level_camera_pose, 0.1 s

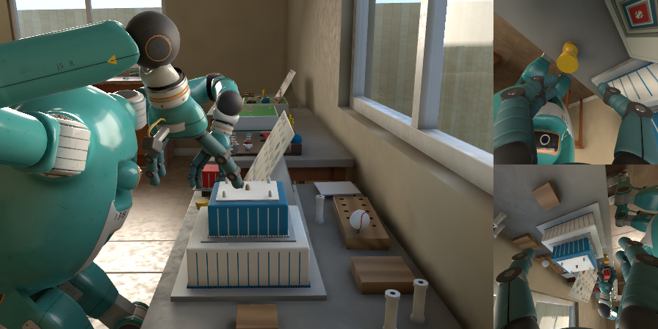R -87 203 691, 15 91 39, -94 1 34, 126, tips 0 -72 146, 12 71 147, -12 71 147. L -120 364 1152, -31 92 -24, 70 5 -72, 61, tips 0 42 146, 12 -35 147, -12 -36 147. Base. Camera 474, 0 26 97, 100 2 0
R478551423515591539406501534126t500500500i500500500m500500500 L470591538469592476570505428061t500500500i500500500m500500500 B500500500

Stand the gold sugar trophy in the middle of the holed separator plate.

R477550421516590540407500536126 L469594541467591476560501420047t500486498i500508499m500509499
